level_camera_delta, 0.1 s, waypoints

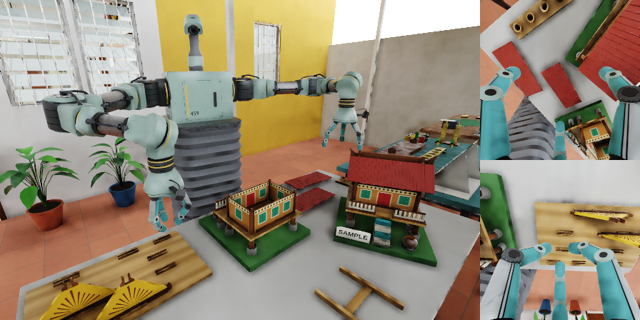R -195 352 532, -2 100 2, -98 -1 -18, 32, tips 0 -24 147, 21 12 147, -21 12 147. L 424 268 958, 0 100 0, 61 0 -79, 134, tips 0 75 147, 65 -38 147, -65 -37 147. Base. Camera 530, -1 33 94, 100 2 0

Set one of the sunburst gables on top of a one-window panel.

R483503473499530500499t500500500i500500500m501500500 L500500500500500500499t500500500i499500500m500500500 B500500500
